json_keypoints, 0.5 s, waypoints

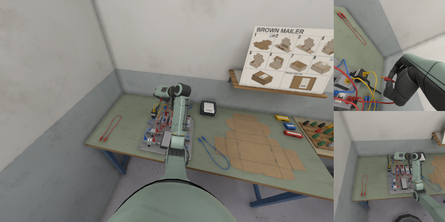R 758 122 202, 49 7 -87, 29 93 23, 0, tips 22 41 128, 25 67 130, 8 54 76, -14 52 68. Base. Head 7 46. Camera 110 9 755, 69 8 -72, 11 -99 0
{"arm": {"points": [699.4, 114.4, 306.6, 755.4, 113.0, 200.0, 761.2, 131.8, 204.8], "thumb": [21.9, 41.2, 127.9], "index": [24.6, 67.4, 130.4], "middle": [8.2, 53.8, 76.1], "ring": [-14.1, 52.0, 67.7]}, "base": [0.0, 0.0, 0.000], "head": [0.115, 0.801]}

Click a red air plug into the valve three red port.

{"arm": {"points": [662.7, -0.3, 258.3, 744.8, 6.9, 170.4, 742.4, 26.7, 172.1], "thumb": [23.0, 48.3, 125.1], "index": [25.8, 60.6, 127.1], "middle": [8.2, 53.8, 76.0]}, "base": [0.1, 0.0, 0.000]}
